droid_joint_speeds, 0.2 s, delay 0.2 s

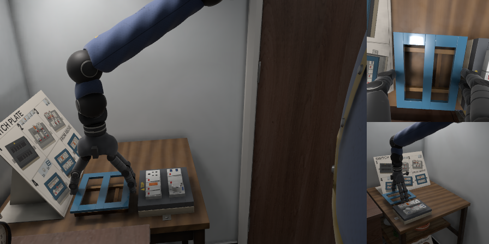R joints 86 34 -115 93 -63 -6 -63, 767 -206 51, 1 0 -100, -85 -53 0, 151, tips 0 -87 178, 15 86 179, -15 86 179. Torso joints 835. Base. Camera 194 372 567, 42 -82 -38, -89 -45 -3

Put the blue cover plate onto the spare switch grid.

[0.10, 0.30, -0.03, 0.45, -0.06, -0.10, 0.11, 0.11, 0.000, 0.000, 0.000, 0.000, 0.000, 0.000, 0.000, 0.000, 0.000, -0.004, 0.000, 0.000, 0.00]
